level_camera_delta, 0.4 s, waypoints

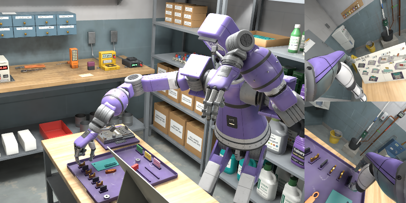R -267 777 1307, -1 100 0, -83 0 -57, 25, tips 15 19 124, 15 75 125, 6 43 74, -10 40 66. L 207 380 969, 0 100 0, 57 0 82, 96, tips 15 12 123, 21 -106 124, 4 -106 125, -13 -107 122. Base. Camera 834, 1 35 94, 100 -4 0

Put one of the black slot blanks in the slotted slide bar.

R499525500499499499501t500499500i500500500m500500500r500500500 L500500500 B500500500
